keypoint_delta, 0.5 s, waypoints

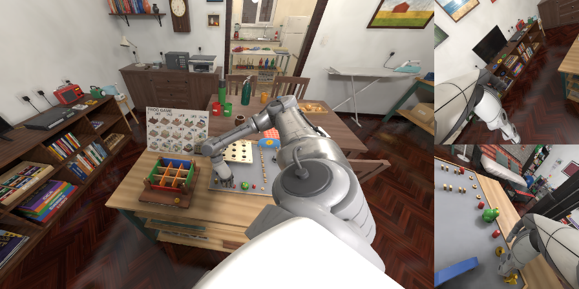R 48 681 441, 0 100 0, 55 0 -84, 16, tips 16 28 122, 18 73 124, 7 47 80, -11 43 71. L -511 227 -141, 0 100 0, 84 -1 -55, 104, tips 9 10 133, 25 -112 135, 6 -113 135, -11 -113 131. Base. Head -42 42. Camera 719, 0 67 74, 100 0 0

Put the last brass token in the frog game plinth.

R500526500502499496498499504t500500500m500500500r500500500 L500500500 B500500500
